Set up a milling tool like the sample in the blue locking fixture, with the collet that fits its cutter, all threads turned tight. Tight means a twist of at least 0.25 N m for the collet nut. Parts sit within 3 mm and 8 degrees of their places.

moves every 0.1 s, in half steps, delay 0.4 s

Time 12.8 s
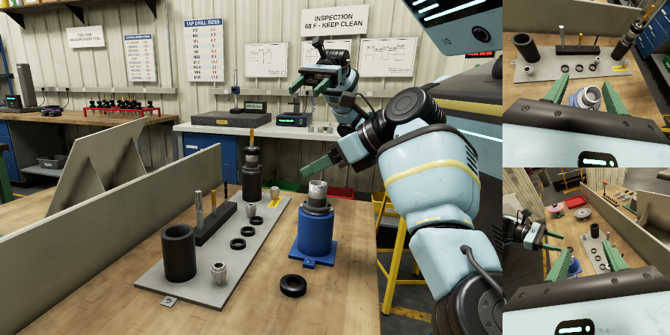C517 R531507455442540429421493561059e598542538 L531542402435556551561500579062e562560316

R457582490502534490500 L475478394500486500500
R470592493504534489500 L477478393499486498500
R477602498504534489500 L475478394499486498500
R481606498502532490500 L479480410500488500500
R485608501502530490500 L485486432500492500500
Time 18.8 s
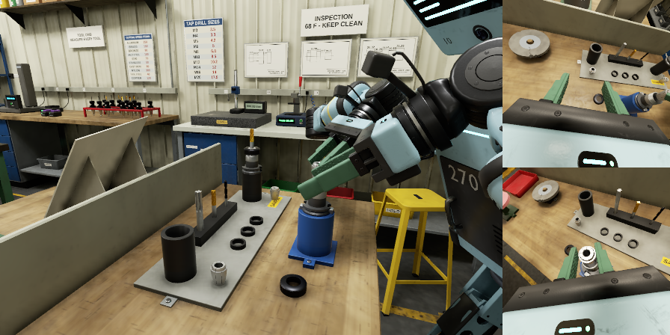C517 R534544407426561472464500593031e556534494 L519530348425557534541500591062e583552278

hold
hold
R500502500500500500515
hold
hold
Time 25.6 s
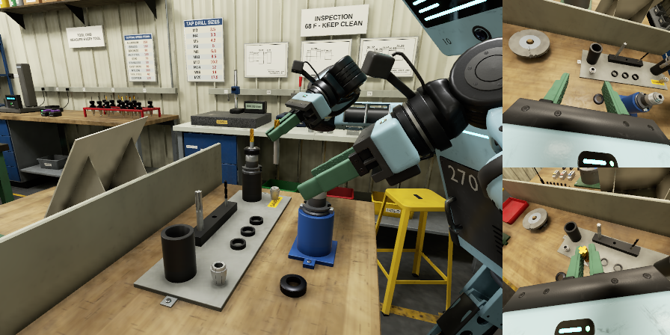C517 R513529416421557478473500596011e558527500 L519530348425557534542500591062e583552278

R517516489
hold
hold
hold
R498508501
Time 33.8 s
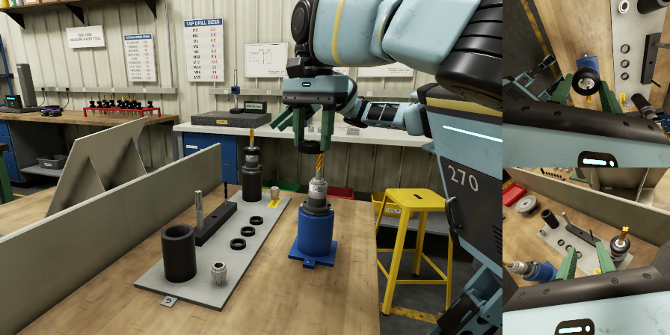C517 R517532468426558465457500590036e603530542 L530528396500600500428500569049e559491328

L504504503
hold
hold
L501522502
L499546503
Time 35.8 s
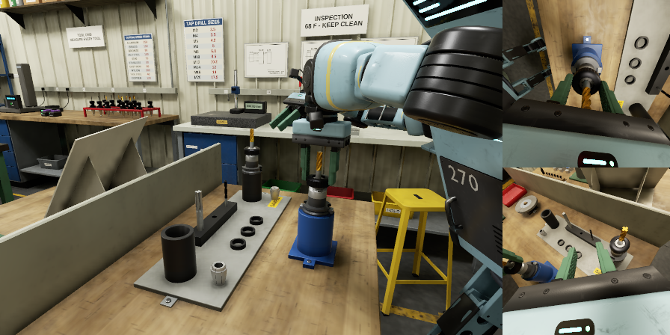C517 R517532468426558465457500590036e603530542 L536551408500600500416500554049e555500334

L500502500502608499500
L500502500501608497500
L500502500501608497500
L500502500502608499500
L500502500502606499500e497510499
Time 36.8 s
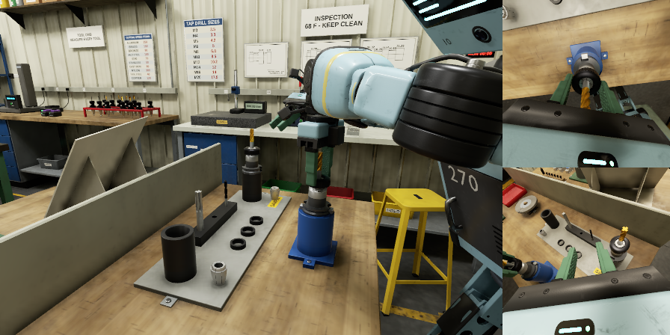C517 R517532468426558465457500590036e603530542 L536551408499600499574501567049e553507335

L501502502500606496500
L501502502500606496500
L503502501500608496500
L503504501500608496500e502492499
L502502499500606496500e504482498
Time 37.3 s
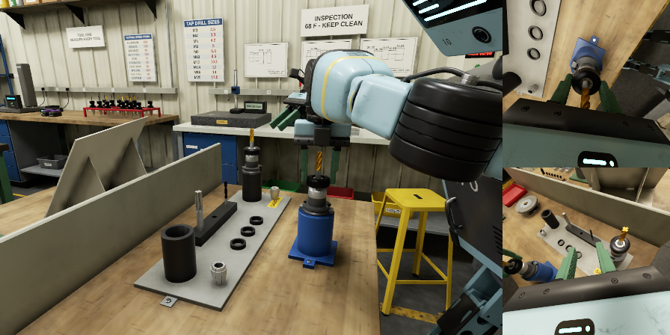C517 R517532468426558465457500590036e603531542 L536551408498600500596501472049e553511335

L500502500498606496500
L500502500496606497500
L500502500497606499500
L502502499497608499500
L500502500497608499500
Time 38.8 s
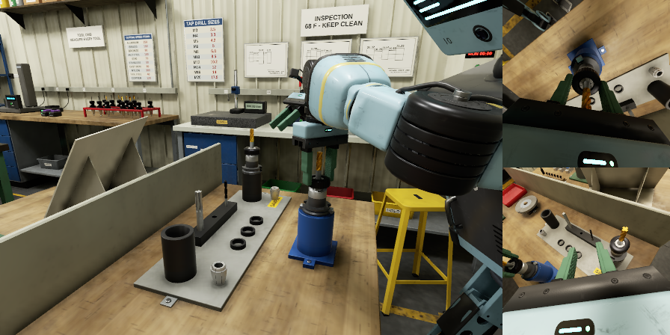C517 R517532468426558465457500590036e603530542 L536552408500600500410500456049e552515335

hold
L500500500498492501500
L500500500498454501500
L500498500501416502500e504470494
L500498500501400502500e506458490
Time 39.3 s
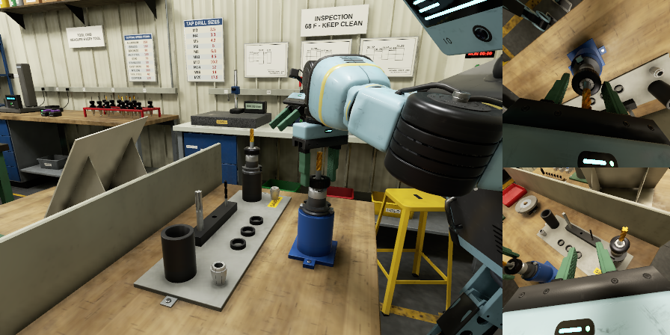C517 R517532468426558465457500590036e603530542 L536552408500600500410500456060e552515335

L500498500498398501500
L500498500498396501500
L500500500500396500500
L500500500500396500500e505482496
L500500500498396501500
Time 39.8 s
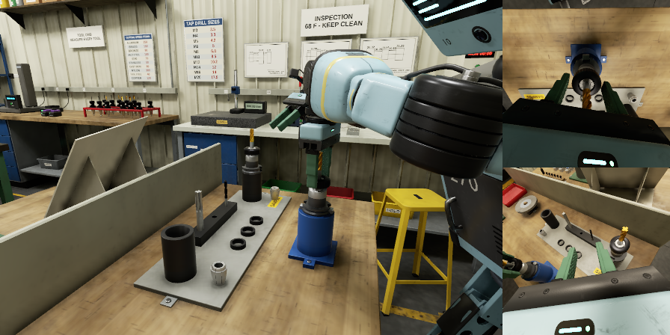C517 R517532468426558465457500590036e603530542 L536552408500600500452500412060e553510334

L500498500499396503500
L500500500501396502500
L500500500500398500500
L500500500498398501500
L500500500498396501500
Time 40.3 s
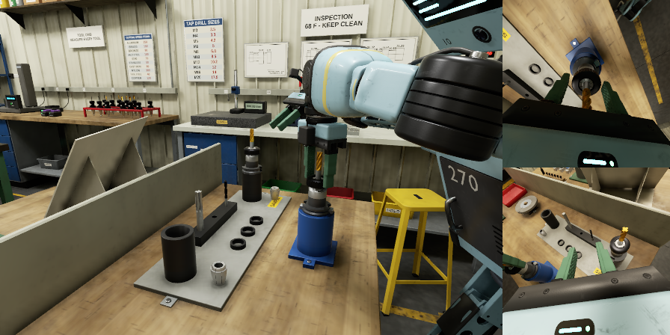C517 R517532468426558465457500590036e603530542 L536552409500600500547500412060e554505334

L500500500501396502500e506478499
L500500500501396502500
L500498500498396501500
L500502500498396501500
L500500500498398501500
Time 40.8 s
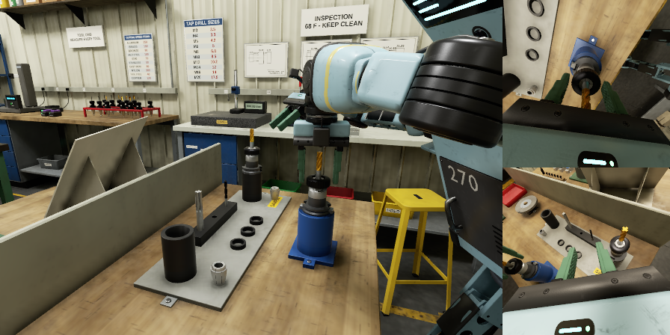C517 R517532468426558465457500590036e603530542 L536552409500600500600500491060e555502334

L500500500500398500500
L500500500501396502500
L500500500499396503500
L500500500498396501500
L500500500500396500500
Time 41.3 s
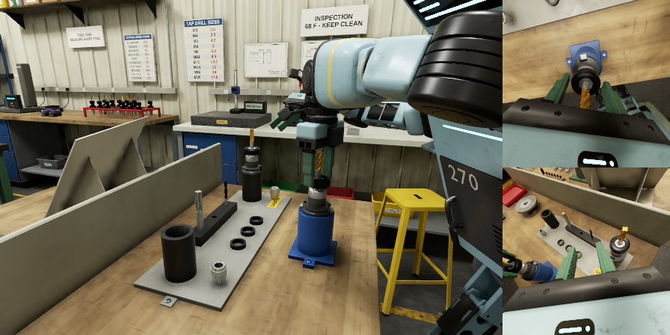C517 R517532468426558465457500590036e603530542 L536552409500600500563500577060e556497335

L500498500500404500500
L500500500498440501500
L500500500
L500500500500498500500
L500500500500500500460
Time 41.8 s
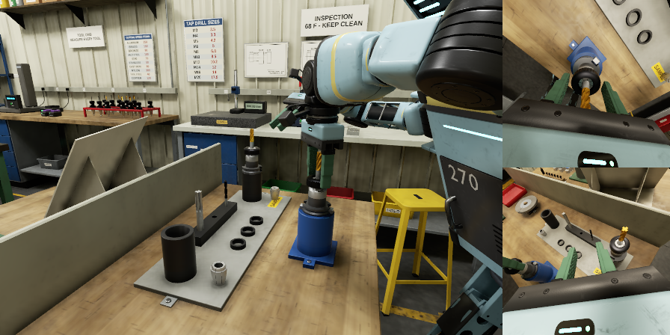C517 R517532468426558465457500590036e603530542 L536552409500600500471500596060e558492335

L500500500500500500460
L500500500500502500460
L500500500500502500490
L500500500500500500490
L500500500500500500490
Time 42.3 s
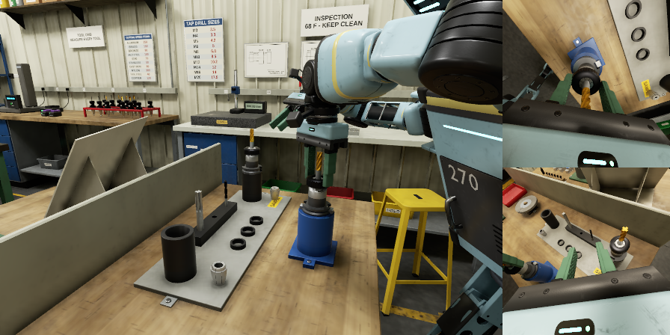C517 R517532468426558465457500590036e603530542 L536552409500600500454500589050e559490336

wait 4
L500500500502544499500
L500500500502588499500
L500500500502604499500
L500500500502604499500
L500500500501604497500
L500500500501604497500
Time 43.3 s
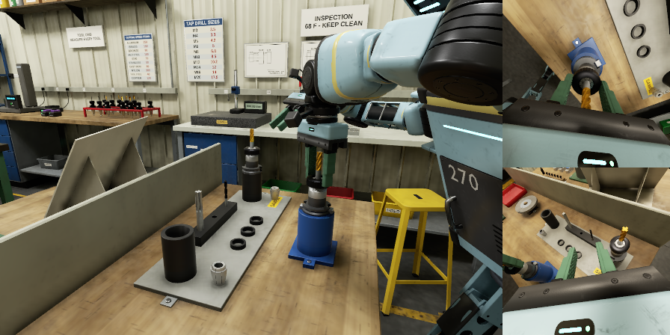C517 R517532468426558465457500590036e603530542 L536552409500600500467500594049e558491336

L500500500503604496500e494518496
L501500502503604496500
L501500502503606496500
L501500502503606496500
L501500502503604496500
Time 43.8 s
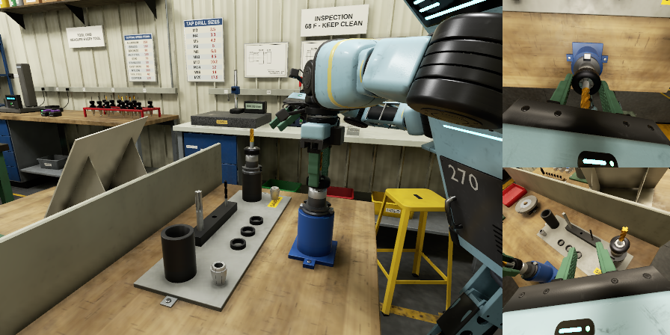C517 R517532468426558465457500590036e603530542 L536552408499600499560501580049e556498335

L503500501502604495500
L503500501500604496500e496514502
L503502501500604496500
L503502501500606496500
L503502501500606496500
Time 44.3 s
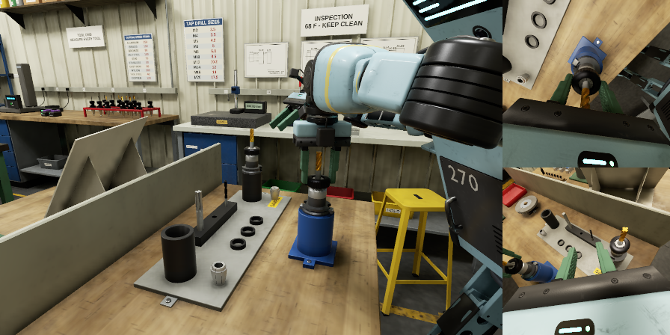C517 R517532468426558465457500590036e603530542 L536552408499600500600501493049e554503334

L502502499498604496500
L502500499498604496500
L502500499496606497500e499504507
L502500499497606499500
L502500499497604499500
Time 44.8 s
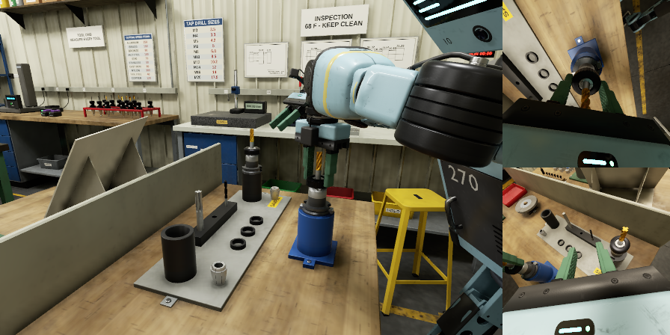C517 R517532468426558465457500590036e603530542 L536552409499600501548502412049e553507334

L502500499497604499500
L500500500500604500500
L500500500500598500500
L500500500498562501500
hold
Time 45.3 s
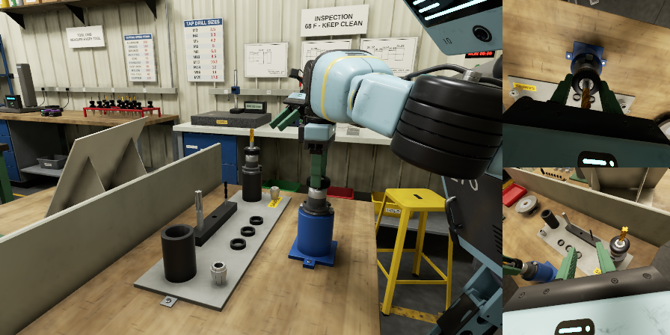C517 R517532468426558465457500590036e603530542 L536552409500600501453501412049e553510334

hold
hold
L500500500500500500511
hold
hold
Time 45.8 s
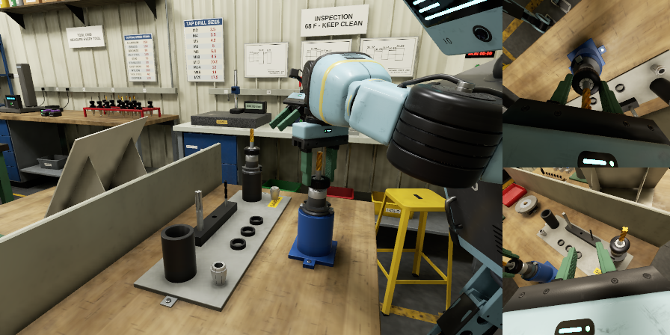C517 R517532468426558465457500590036e603530542 L536552409501600500408501460049e552512335

hold
L500500500499476503500
L500500500499434503500
L500500500498406501500
L500500500500396500500e503484496
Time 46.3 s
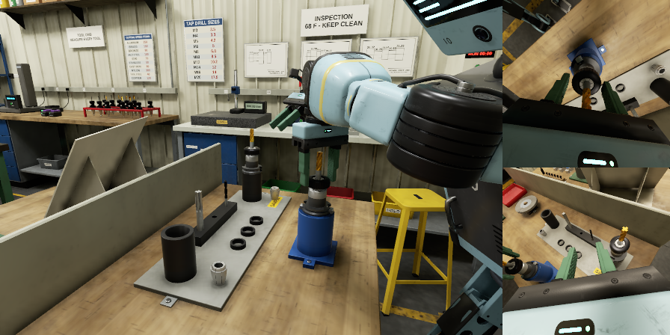C517 R517532468426558465457500590036e603530542 L536552409501600500408501460060e552513335

L500500500500396500500
L502500499498396501500
L500500500498394501500
L500498500501394502500
L500500500501396502500
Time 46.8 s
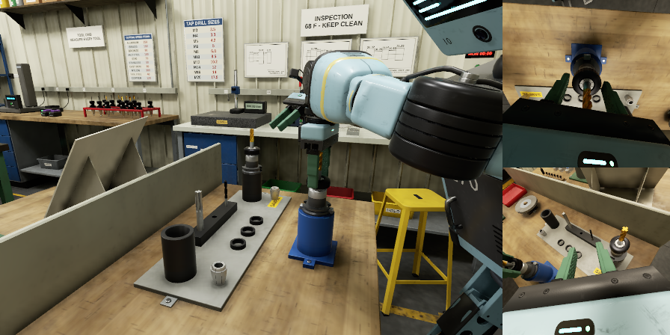C517 R517532468426558465457500590036e603530542 L536552409500600500458500409060e553510335

L500500500498396501500
L500500500498396501500e505480497
L500500500500396500500
L500500500500396500500
L500500500498396501500
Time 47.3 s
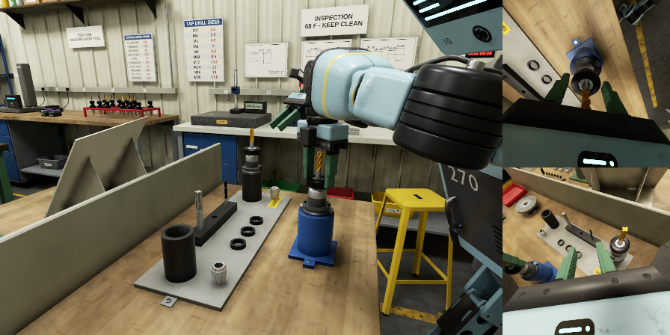C517 R517532468426558465457500590036e603530542 L536552408500600500553500415060e553507334

L500500500498396501500
L500500500499396503500
L500500500499394503500e508474498
L500500500500394500500
L500498500500396500500
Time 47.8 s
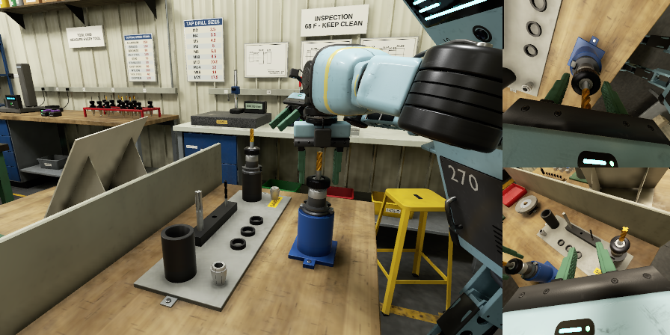C517 R517532468426558465457500590036e603530542 L536552408500600500600500498060e554503334

L500500500498396501500
L500500500499396503500
L500500500499396503500
L500498500498396501500
L500500500500396500500e511474504
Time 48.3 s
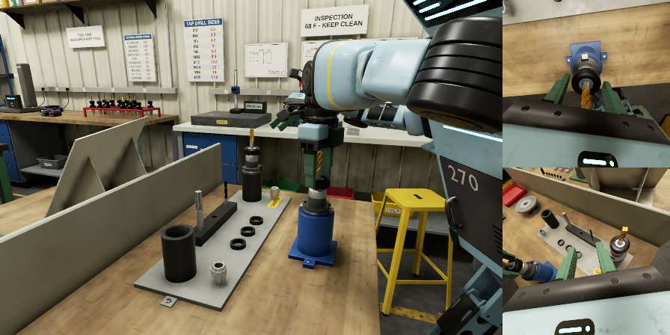C517 R517532468426558465457500590036e603530542 L536552408500600500556500583060e556498334

L500500500500418500500
L500500500500462500500
L500500500500492500500
hold
L500500500500500500460
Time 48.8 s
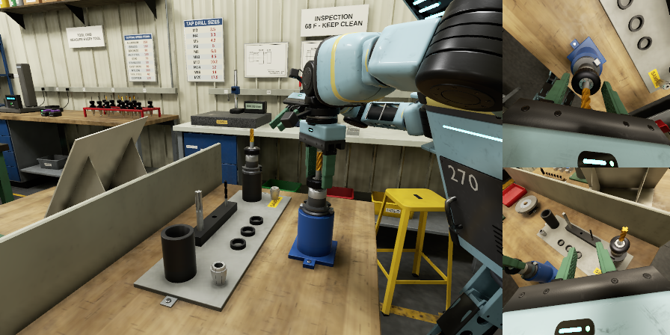C517 R517532468426558465457500590036e603530542 L536552408500600500463500593060e558492335

L500500500500500500460
L500500500500500500460
L500500500500500500490
L500500500500500500490
L500500500500500500490
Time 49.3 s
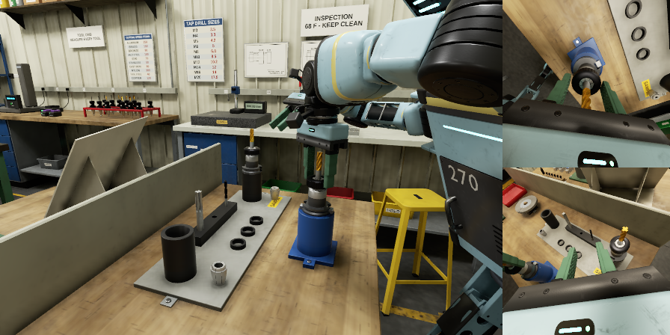C517 R517532468426558465457500590036e603530542 L536552409500600500454500589050e559491335

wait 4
L500500500500544500500
L500500500500588500500
L500500500500604500500
L500500500501604497500
L500500500501604497500
L500500500502604499500
L501500502502606499500e495516498
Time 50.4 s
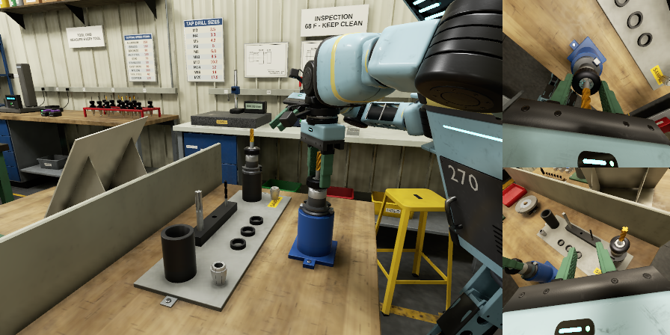C517 R517532468426558465457500590036e603530542 L536552408500600500485500599049e558493335

L501500502501606497500
L501500502503604496500
L501500502503604496500
L501500502503604496500
L501500502502604495500
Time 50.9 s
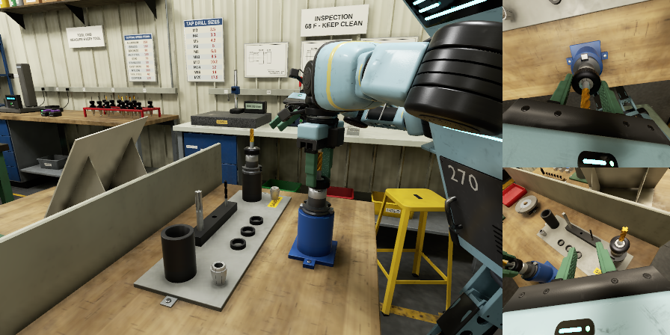C517 R517532468426558465457500590036e603530542 L536552408499600499575501566049e556499334

L501500502500606496500e496514502
L503500501500606496500
L503502501500604496500
L503502501500604496500
L503502501500606496500
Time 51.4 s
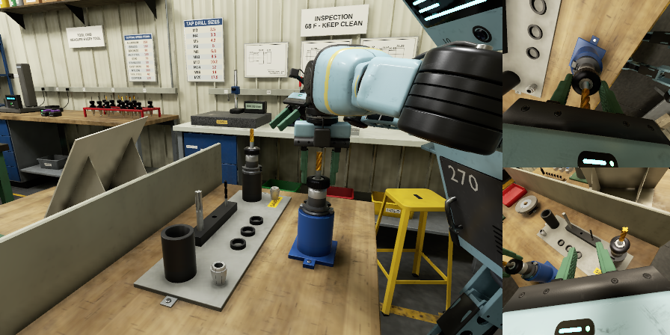C517 R517532468426558465457500590036e603530542 L536552408499600500596501474049e554504334

L502500499498606496500
L502500499499604498500e498506505
L502500499499604498500
L502500499499604498500
L503500501497604499500
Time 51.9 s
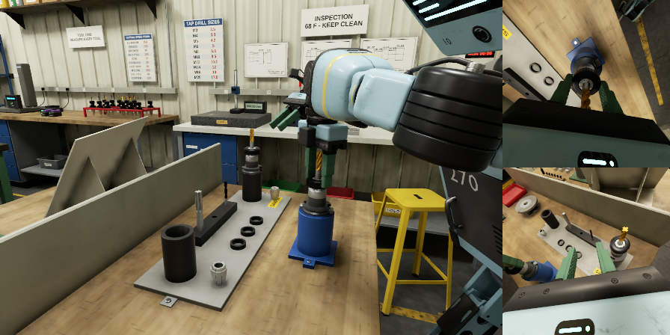C517 R517532468426558465457500590036e603530542 L536552409499600501530501405049e553508334

L501500502497606499500
L500500500499598498500
L500500500500560500500
L502500499500522500500
hold
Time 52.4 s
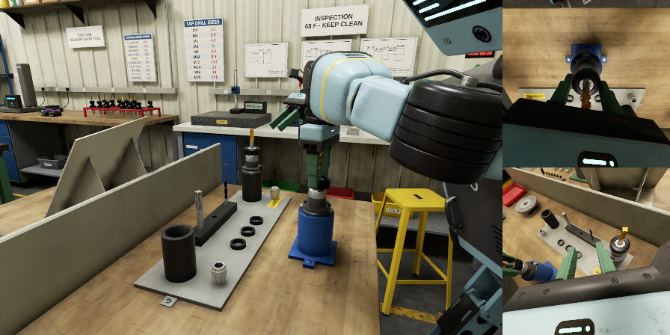C517 R517532468426558465457500590036e603530542 L536552408500600501437500422049e552511334

hold
L500500500500500500511
hold
hold
L500500500
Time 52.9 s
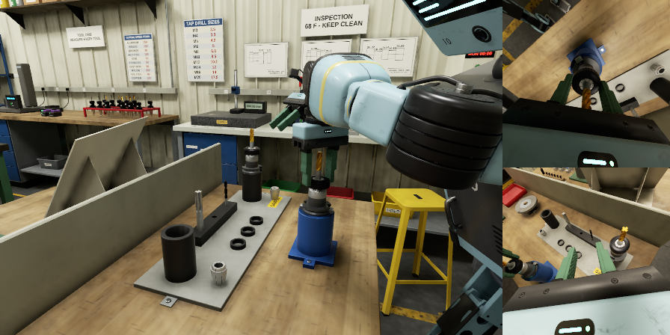C517 R517532468426558465457500590036e603530542 L536552409500600500408500460049e552513335

L500500500500492500500
L500500500500454500500
L500500500498414501500e503486496
L500500500498398501500
L500500500499396503500
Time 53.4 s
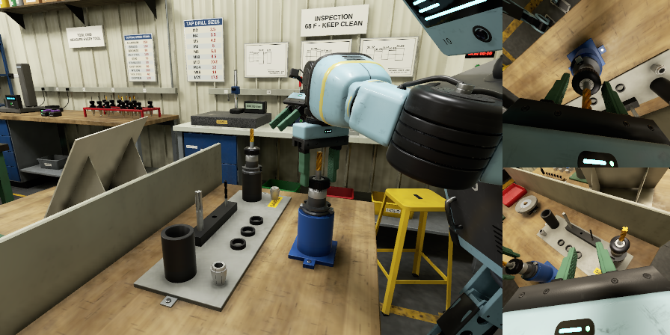C517 R517532468426558465457500590036e603530542 L536552409500600500408500460060e552513335

L500500500499394503500
L500500500500394500500
L500500500500394500500
L500500500498394501500e504484498
L500500500498394501500
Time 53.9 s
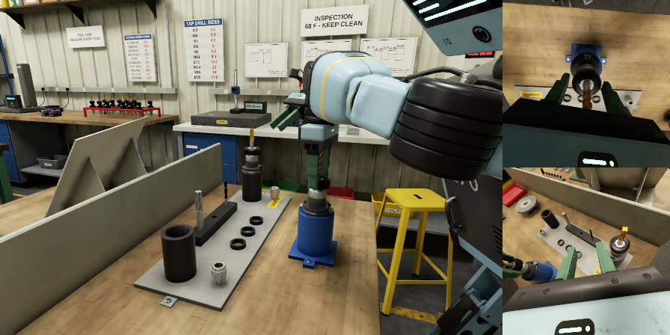C517 R517532468426558465457500590036e603530542 L536552409500600500458500409060e553510335

L500498500499394503500
L500498500501394502500
L500500500500396500500
L500500500498396501500e506478499
L500500500499394503500
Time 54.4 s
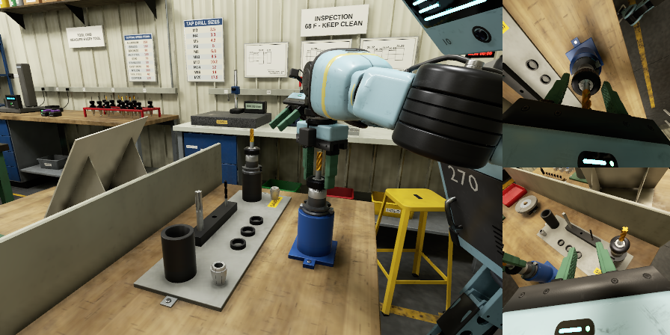C517 R517532468426558465457500590036e603530542 L536552409500600499555499416060e553507335

L500500500499394503500
L500502500500394500500
L500500500500394500500
L500500500498394501500
L500498500498396501500
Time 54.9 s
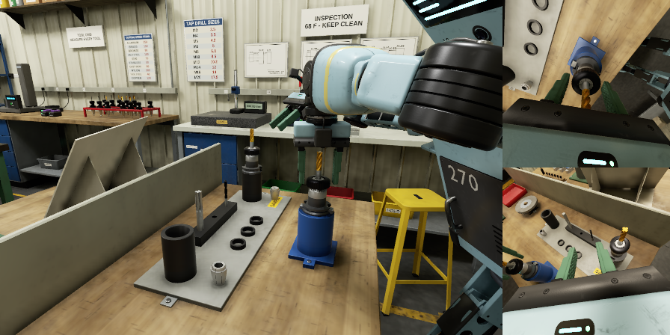C517 R517532468426558465457500590036e603530542 L536552409500600500600500501060e555502334

L500500500499396503500e508474503
L500500500499394503500
L500500500500394500500
L500502500500394500500
L500498500498394501500
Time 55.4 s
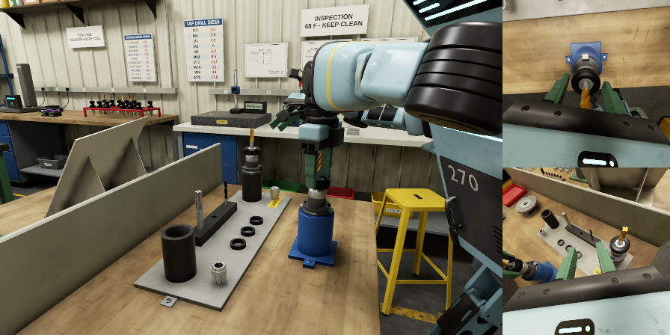C517 R517532468426558465457500590036e603530542 L536552409500600500553500585060e556498335

L500500500498394501500e512472507
L500498500499402503500
L502498499500440500500
L500498500500480500500
hold
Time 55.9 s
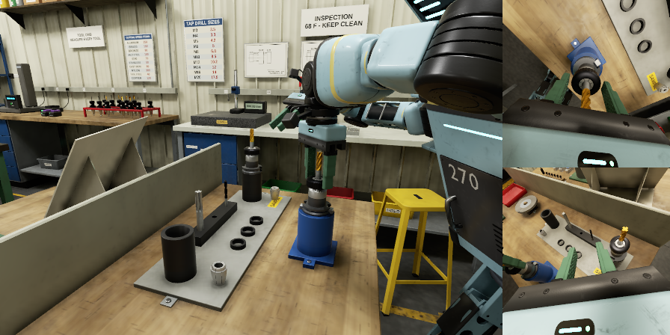C517 R517532468426558465457500590036e604530542 L536552409500600500457500590060e558492335

L500500500500500500460
L500500500500500500460
L500500500500500500460
L500500500500500500490
L500500500500500500490
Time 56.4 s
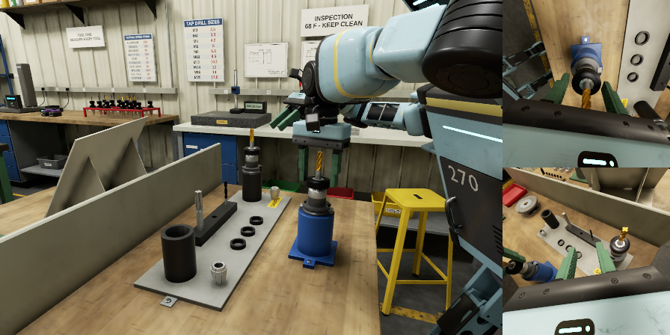C517 R517532468426558465457500590036e603530542 L536552408500600500420500560060e560488336

L500500500500500500490
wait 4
L500500500500544500500
L500500500502588499500
L500500500502602499500
L500500500502602499500
L500500500502602499500
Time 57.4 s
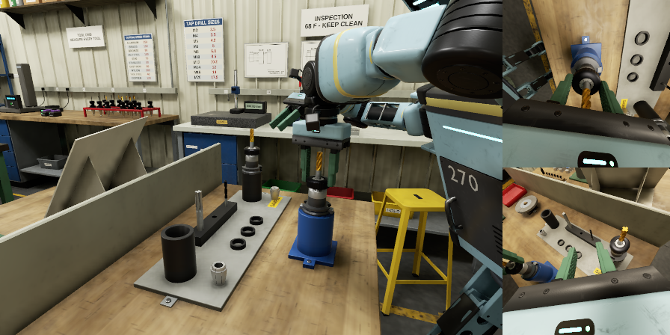C517 R517532468426558465457500590036e603530542 L536552409500600500423500563049e560488336

L500500500501602497500
L500500500501604497500e493518499
L500500500502604499500
L500500500502602499500
L500500500503602496500
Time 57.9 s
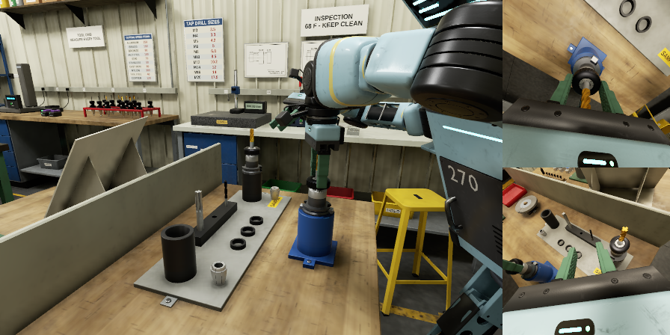C517 R517532468426558465457500590036e603530542 L536552408500600500508500600049e557495335

L500500500503604496500
L501502502503604496500
L503502501501602497500e496514497
L503502501501602497500
L500502500500602496500
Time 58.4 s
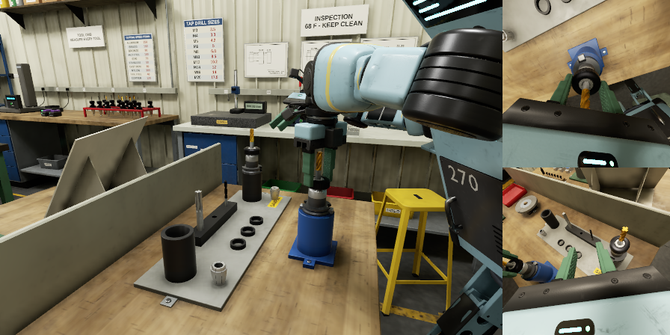C517 R517532468426558465457500590036e603530542 L536552408499600499587501549049e555500334

L500500500499604494500
L502502499499604494500
L502502499500602496500
L502502499498602496500
L502502499498604496500e498506505
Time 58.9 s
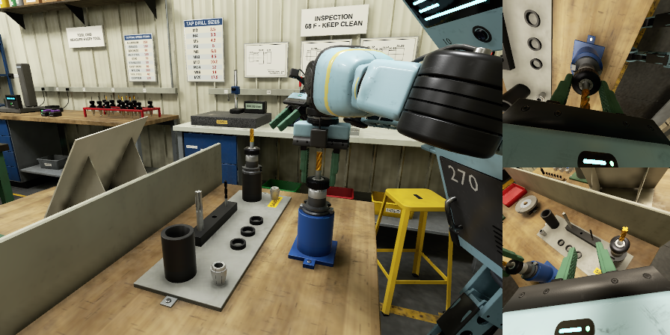C517 R517532468426558465457500590036e603530542 L536552409498600500589502455049e554504334

L502502499496604497500
L502502499497600499500
L500502500497588499500
L500502500497572499500
L500500500498554501500
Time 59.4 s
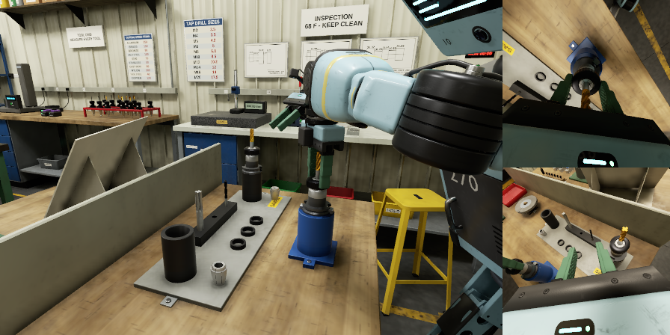C517 R517532468426558465457500590036e603530542 L536552409500600501513501401049e553509334

L500500500498540501500
L500500500500524500500
hold
hold
L500500500500504500517
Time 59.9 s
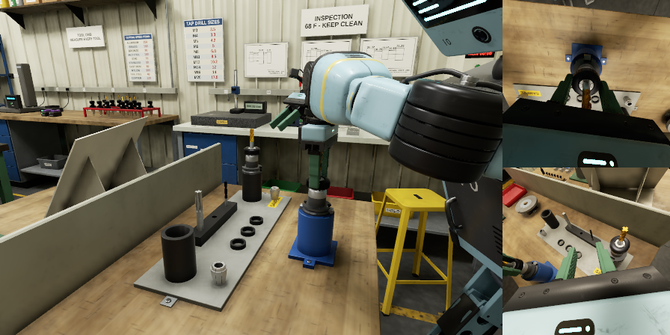C517 R517532468426558465457500590036e603530542 L536552408500600501449501414049e552511334

hold
hold
hold
L500500500500500500500
hold
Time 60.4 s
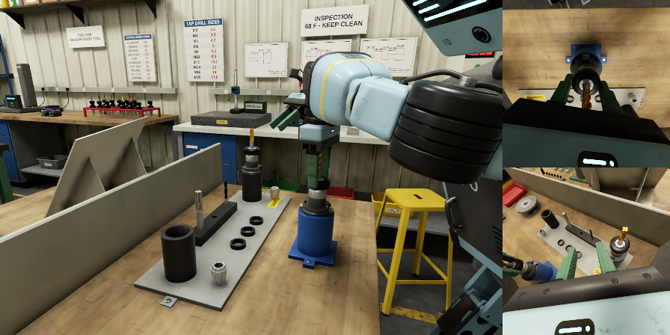C517 R517532468426558465457500590036e603531542 L536552409500600500443500418056e552511335

hold
L500478500
L500450500e507464505
L500422500e515436504
L502404499e520422510
Re500502500 L506404495e527422505
L517412489500500500509e528428498
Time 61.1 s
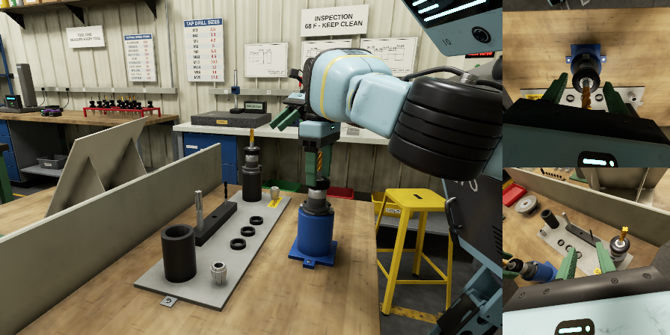C517 R517532468426558465457500590036e603531542 L536549409500600500443500418066e553510335

L538442473e529440468
L557468457500500500505e525458446
L557486457e517478447
L546494466
L524496481
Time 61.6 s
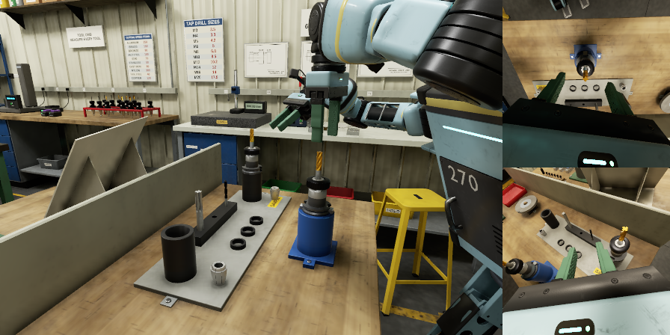C517 R517532468426558465457500590036e603531542 L539525407500600500443500418075e558491336

hold
hold
hold
hold
hold
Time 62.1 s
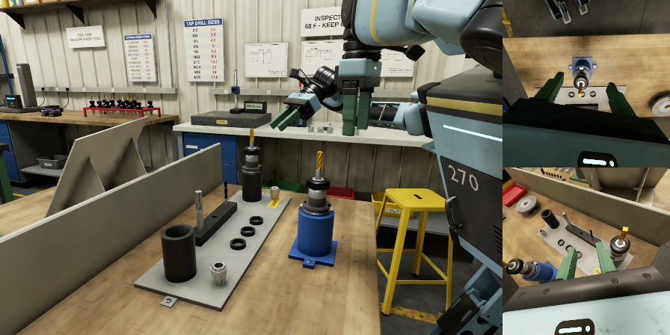C517 R517532468426558465457500590036e603530542 L550522398500600500443500418080e563485324

hold
hold
hold
hold
hold
